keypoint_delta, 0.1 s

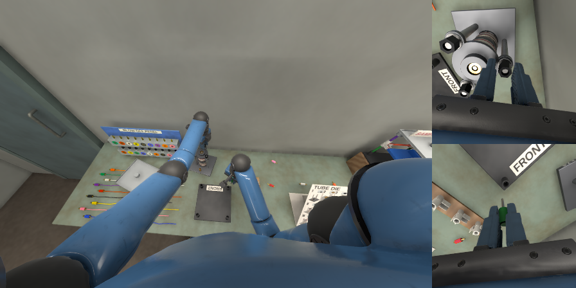R 89 726 295, -4 100 9, -81 -8 59, 13. L -74 728 525, 0 100 0, 52 0 85, 26. Base. Camera 901, 0 81 59, 100 0 0

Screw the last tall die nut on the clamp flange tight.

R500500500489499507510501492 L500500499479501507521501494 B500500500
